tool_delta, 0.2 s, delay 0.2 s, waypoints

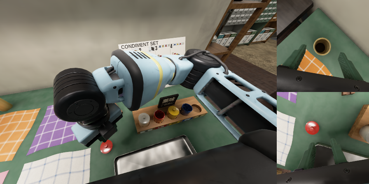R -100 330 105, 0 100 0, 68 -1 73, 34. L -745 312 275, -35 88 31, 67 0 74, 75. Base. Head -12 48. Camera 462, 0 74 67, 100 0 0

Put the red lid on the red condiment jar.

R515472560501501495500 L500500500 B500500500
